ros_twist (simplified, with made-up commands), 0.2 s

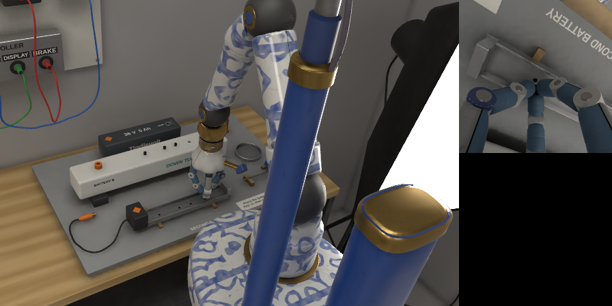R 385 -1 879, 0 -1 -100, -7 100 -1, 4, tips 0 -9 146, 9 5 146, -8 5 146. Base. Camera -475 548 1797, 65 -46 -61, -50 -86 11

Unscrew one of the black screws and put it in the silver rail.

twist: {linear: {x: 0.003, y: 0.004, z: -0.045}, angular: {x: 0.04, y: 0.02, z: 0.07}}
gripper: {position: 0.000}
thumb: {thumb_x: 0.000, thumb_y: 0.000, thumb_z: 0.000}
index: {index_x: 0.000, index_y: 0.000, index_z: 0.000}
middle: {middle_x: 0.000, middle_y: 0.000, middle_z: 0.000}
cmd_vel: {linear: {x: 0.000, y: 0.000}, angular: {z: 0.00}}
